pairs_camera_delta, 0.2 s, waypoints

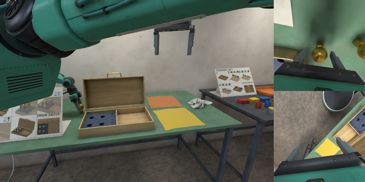R 131 -146 507, 2 95 30, -87 -14 48, 110. L -445 124 1073, 27 90 35, -18 -31 93, 73. Base. Camera 494, -2 -95 -30

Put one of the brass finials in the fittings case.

L: position x=+2 y=+5 z=+2 rotation rx=+0.1 ry=+0.0 rz=+0.0 | base forward=+0 left=+0 turn_left=+0.0
